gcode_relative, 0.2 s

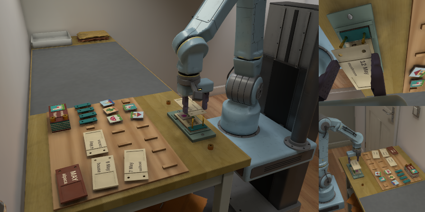R 355 98 861, 1 0 -100, 100 1 1, 57. Camera 714 749 1247, -34 -83 -45, -92 38 -1

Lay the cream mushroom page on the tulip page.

G91 G1 X0.3 Y3.6 Z-2.4 A0.0 B0.0 C0.3 S52.7
